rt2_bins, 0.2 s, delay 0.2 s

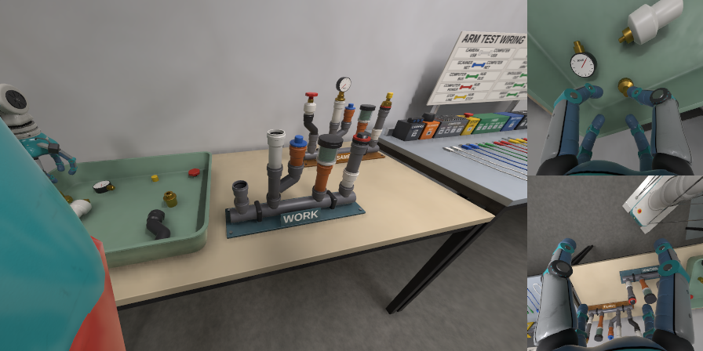R 486 -99 462, 0 0 -100, 0 100 0, 126, tips 0 -73 123, 72 0 123, 0 72 123, -72 0 123. L 42 829 107, 1 10 -100, -34 -94 -9, 49, tips 0 31 123, 31 0 123, 0 -31 123, -31 0 123. Base. Head 43 33. Camera 141 61 395, 61 57 -55, 68 -73 0

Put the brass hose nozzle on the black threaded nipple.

0 128 128 128 128 128 128 0 128 128 128 128 128 128 128 128 128 128 128 128 126 129 127 128 120 196 156 128 128 128 128 128 128 128 128 128 128 128 128 128 128 128 128 128
